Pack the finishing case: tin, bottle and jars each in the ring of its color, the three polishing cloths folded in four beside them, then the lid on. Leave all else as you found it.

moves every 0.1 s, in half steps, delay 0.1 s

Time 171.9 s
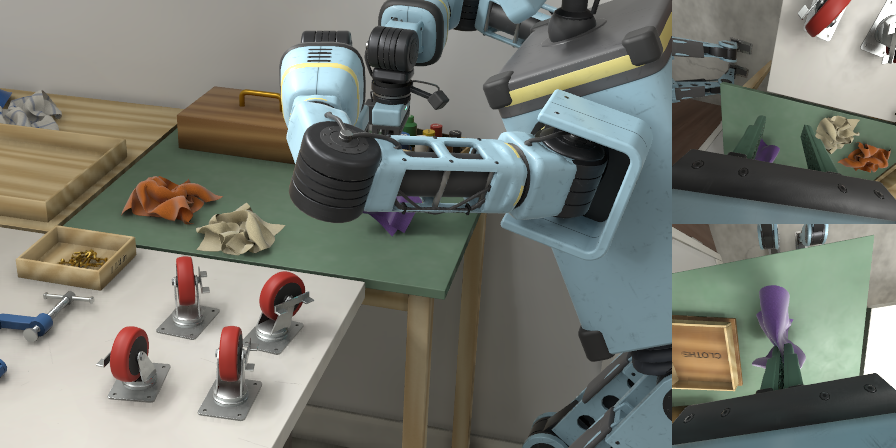C526 R523693700500600500477500403003e560635768 L498676648504599516404500526050e499634562

R503476543500516500500
R501480535500512500500
R502486522
R501494510502504499500
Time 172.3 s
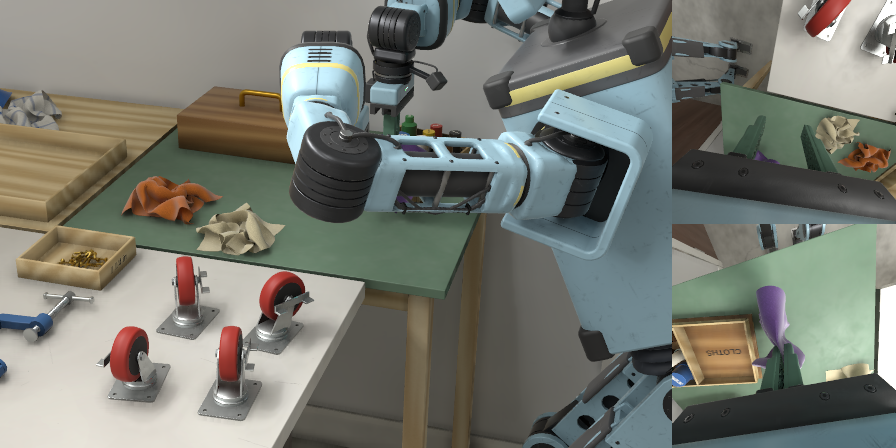C526 R524687709500600500466500406003e566633774 L498676648504599516404500526050e499634562

hold
R500500500500500500500
R500500500
hold
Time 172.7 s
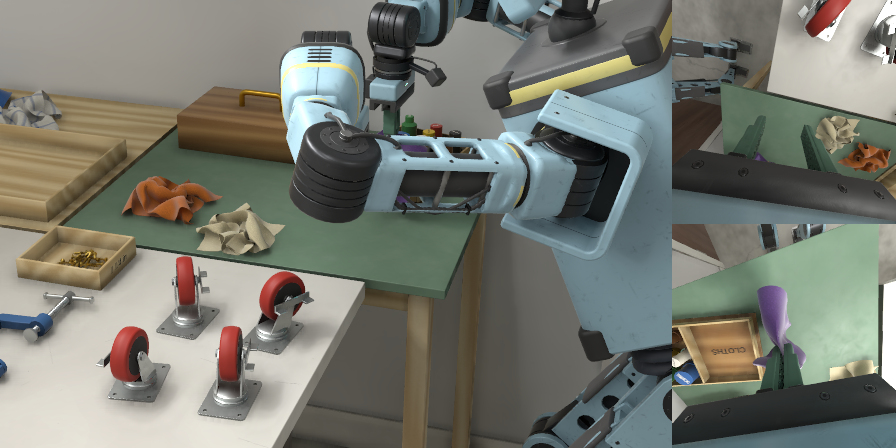C526 R524686711500600500465500406003e567633774 L498676647504599516404500526050e499634562

hold
hold
hold
hold
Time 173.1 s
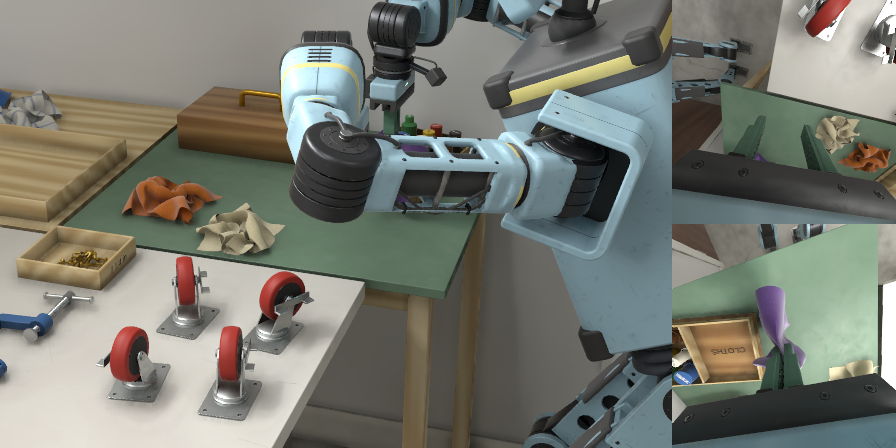C526 R524686711500600500465500406003e567633774 L498676647504599516404500526050e499634562

hold
hold
hold
hold
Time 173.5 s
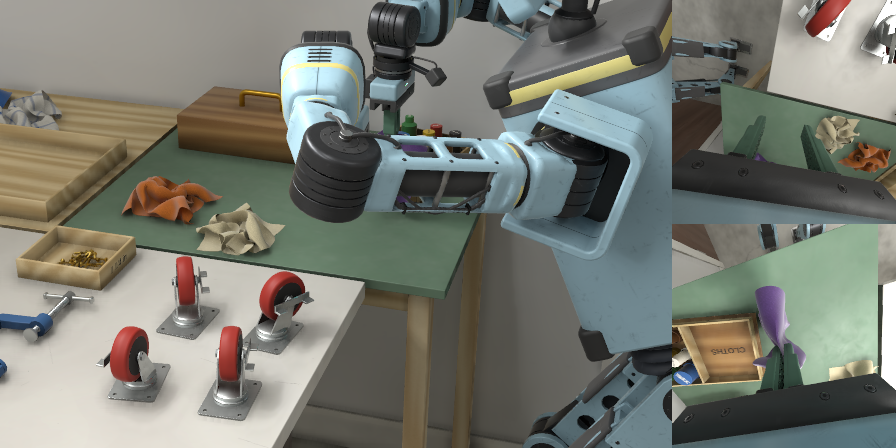C526 R524686711500600500465500406003e567633774 L498676647504599516404500526050e499634562

hold
hold
R495500514503504495500
R494500531506508490500
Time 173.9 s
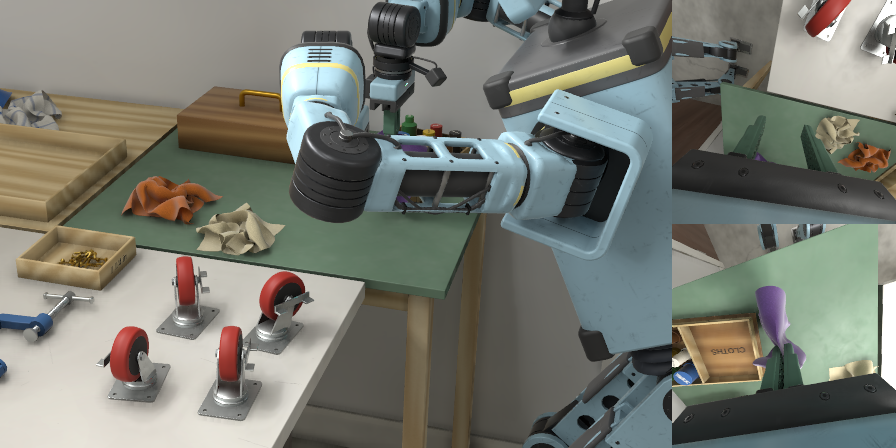C526 R524686711501600500465501406003e567633774 L498676647504599516404500526050e499634562

R490498546508510485500e502490499
R487498558510512483500
R487498559511512480500
R487498559511514480500
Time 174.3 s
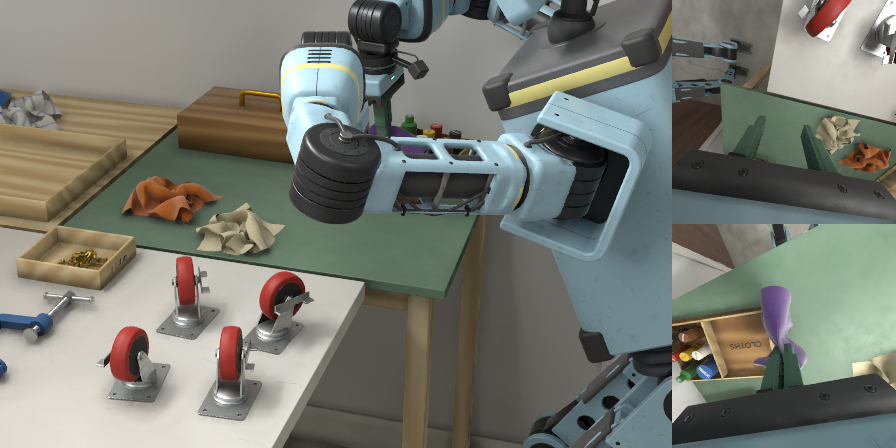C526 R521686722513599506458511410003e567632774 L498676647504599516404500526050e499634562

R487498559511514480500
R487498559511512480500e493484489
R487498559513512480500e491468484
R487496559513514480500e490462478 Le499498498
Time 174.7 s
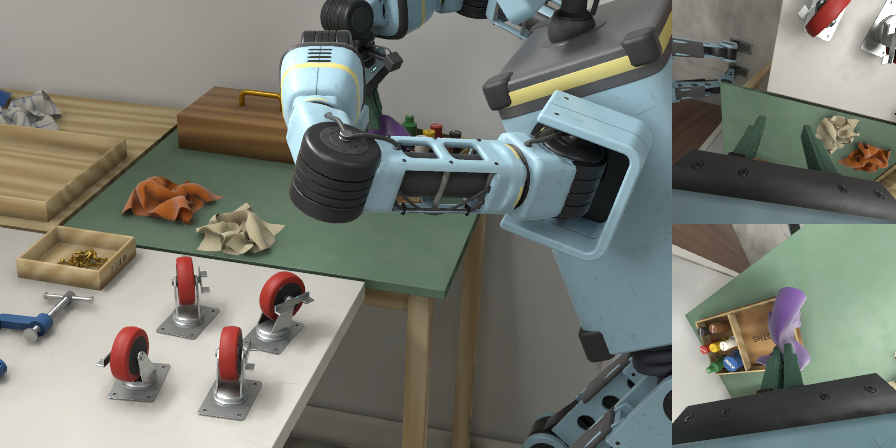C526 R518686735529595512452525416003e566631773 L498676648504599516404500526050e499634562

R492498562511514480500e492466479
R498498563510512483500e493474483
R512496561508508485500e503480495
R526500559509506487500e514484507
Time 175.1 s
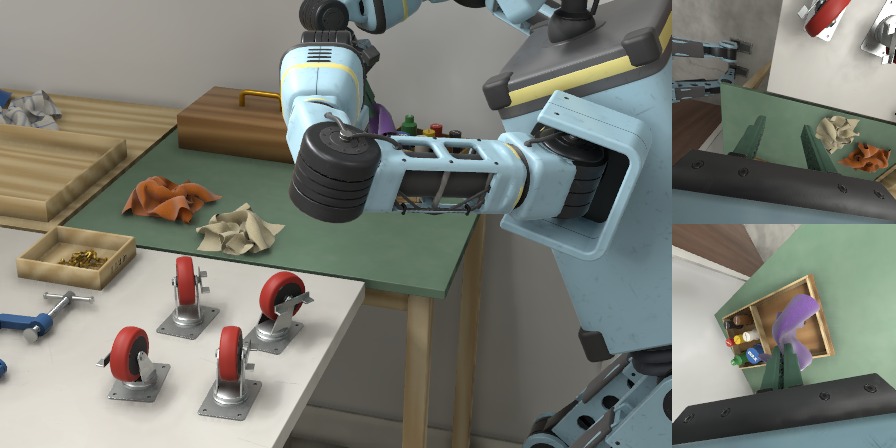C526 R518685749544589516449539423003e564624769 L498676647504599516404500526050e499634562

R531498560507508488500e518492514
R532504558507506488500e515508519
R526514551506504490500e515508517
R521528540504504491500
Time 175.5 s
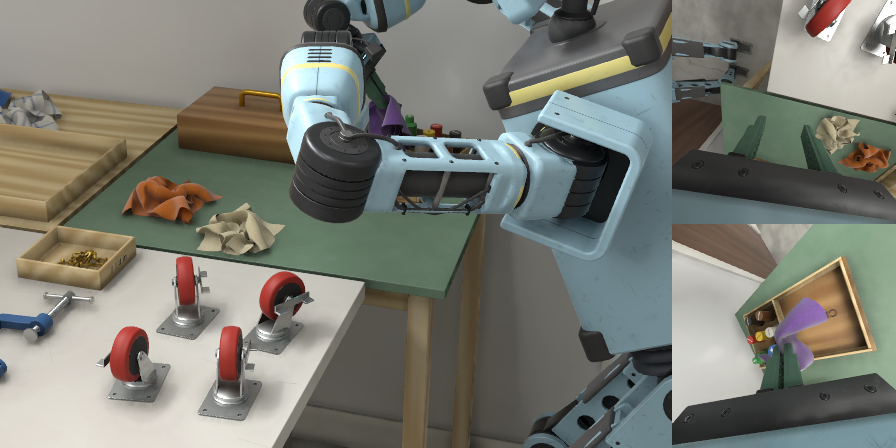C526 R524686762552583518449547428003e568622771 L498676647504599516404500526050e499634562

R513532524
R505528509
R501516502502500499500
hold
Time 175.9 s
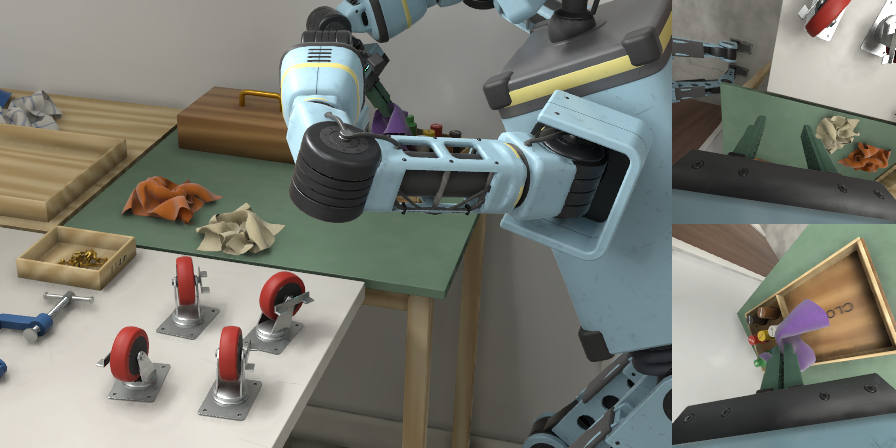C526 R527692766555581518450550429003e568625773 L498676648504599516404500526050e499634562

hold
hold
hold
hold
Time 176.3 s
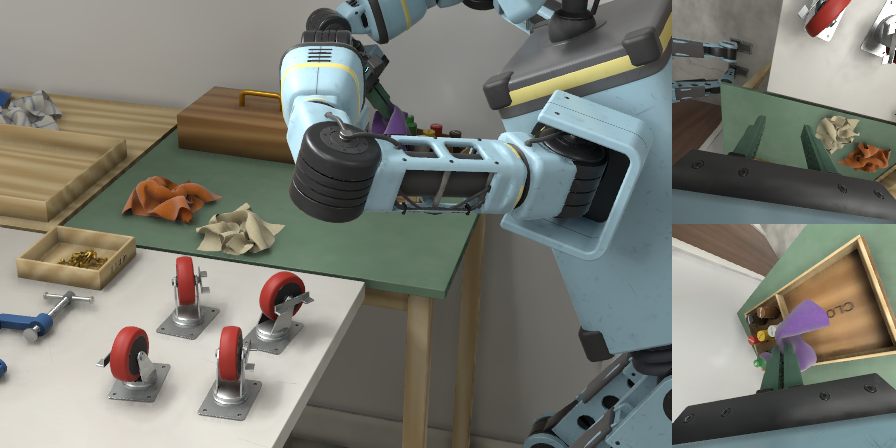C526 R527692766555581519450550430003e568626773 L498676647504599516404500526050e499634562

hold
hold
R504498499499502504500
R506496498499504511500
R510492499500504515500
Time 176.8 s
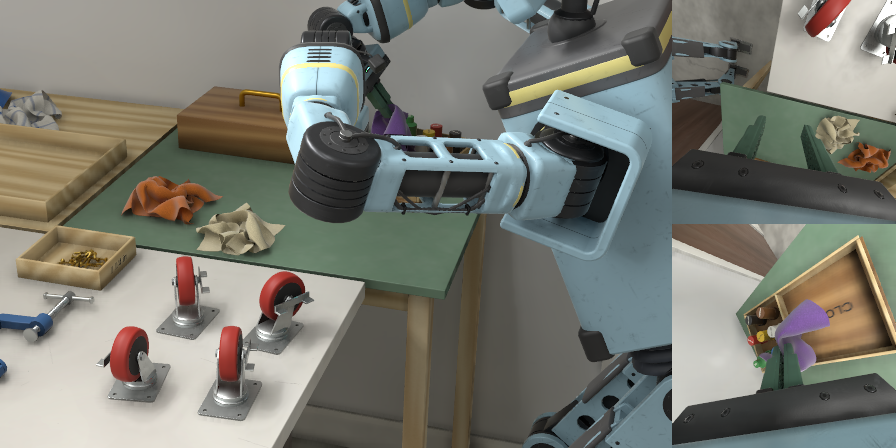C526 R527692766554583518448549430003e569626774 L498676647504599516404500526050e499634562

R512490499500506516500
R512490499498506517500
R512490499499506519500
R514492498501508518500
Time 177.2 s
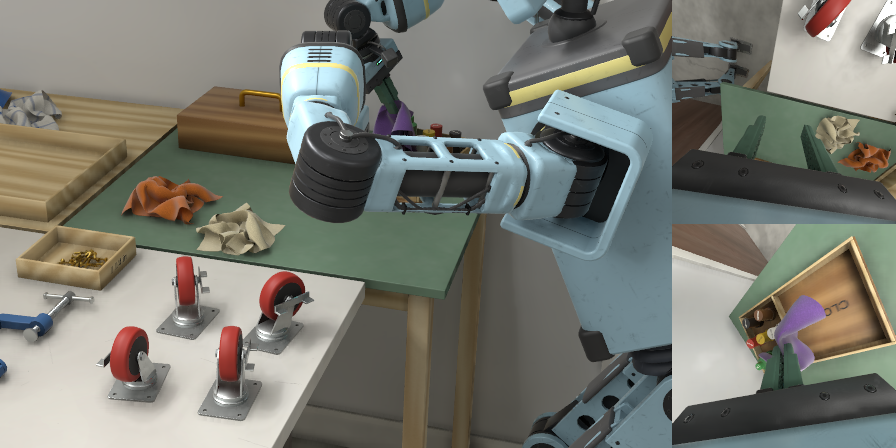C526 R530690766543589515439541432003e576623779 L498676647504599516404500526050e499634562

R514494498501508518500
R516496498500508516500
R520496497500508516500
R521500494503508518500
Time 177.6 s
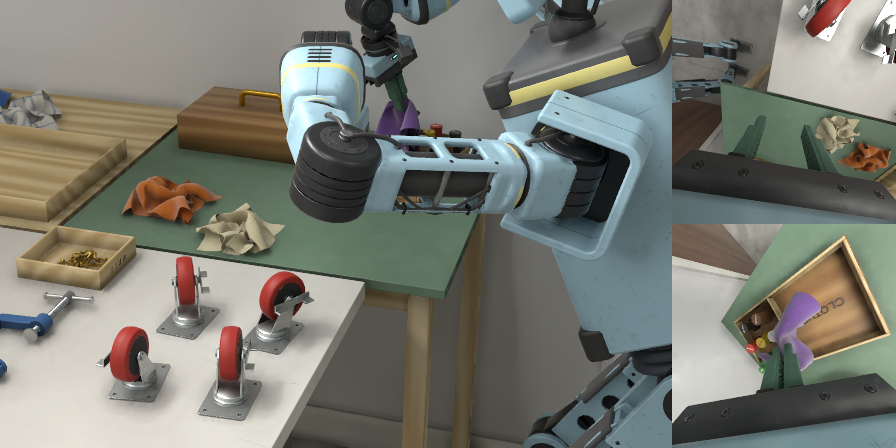C526 R533688765531594514430533436003e585622783 L498676647504599516404500526050e499634562

R521502494505508517500
R521502494504510515500e541494514
R521502494502510516500
R500502500500500500500
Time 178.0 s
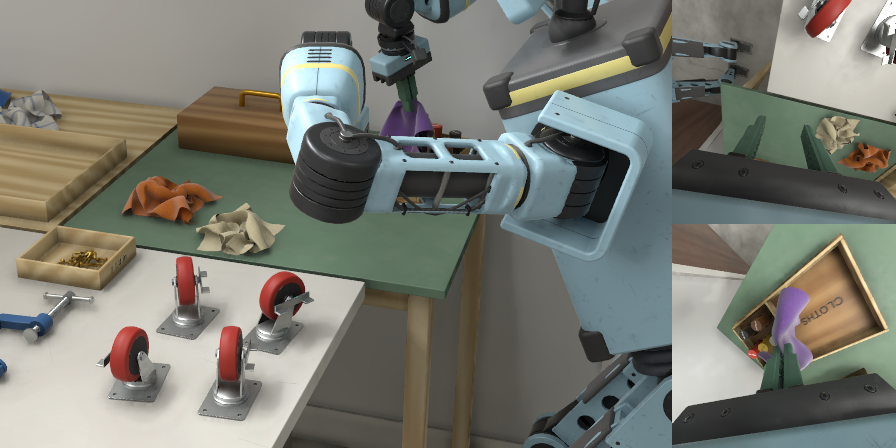C526 R536689764523596515425527440003e593622787 L498676647504599516404500526050e499634562

hold
R500500500
hold
hold
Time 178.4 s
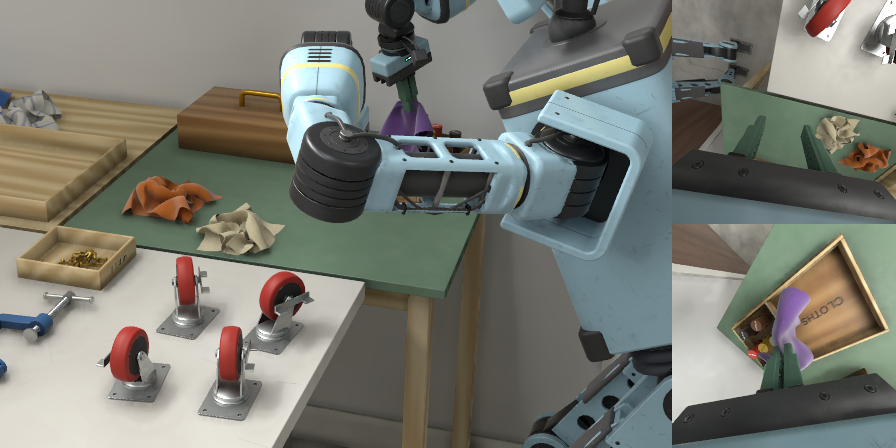C526 R536689764523596515425527440003e593622787 L498676647504599516404500526050e499634562

hold
hold
hold
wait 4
R500504500501502498500
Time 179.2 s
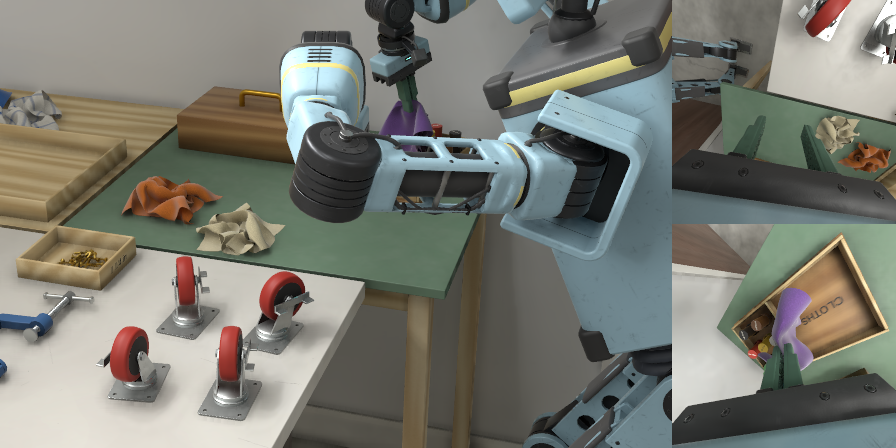C526 R536689764523596515425527440003e593622787 L498676647504599516404500526050e499634562

R499510498505504495500
R499514496508506492500
R498518494512506491500
R496520493512506491500
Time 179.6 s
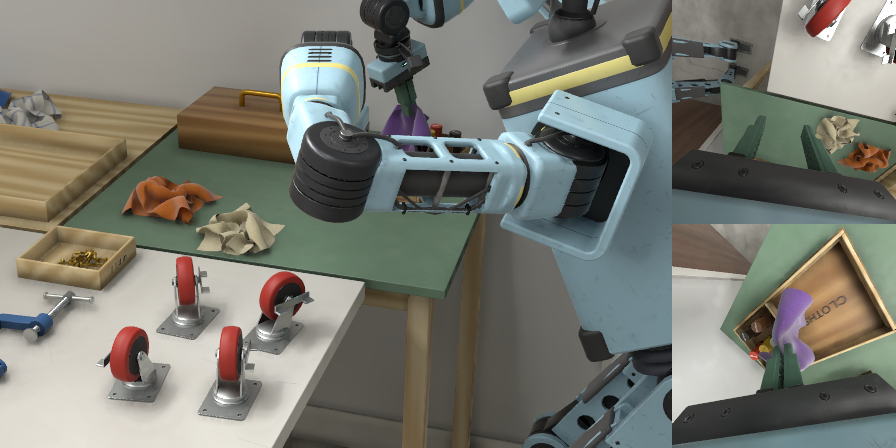C526 R536691764528594518424533444003e590622785 L498676647504599516404500526050e499634562

R494518491508504492500
R491518490506504492500
R489518489505502495500
R487516489503500497500
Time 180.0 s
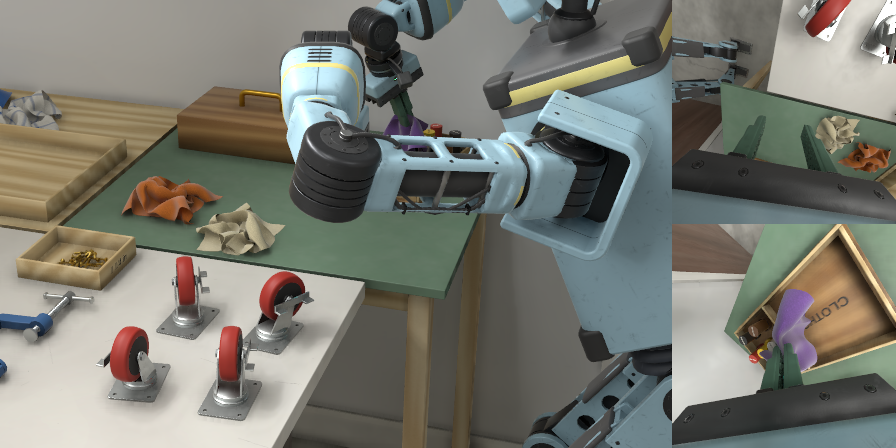C526 R535695762535591523425542449003e582623782 L498676647504599516404500526050e499634562

R487516489503500497500
R486516487
R486516487501500498500
R484516488501500496500
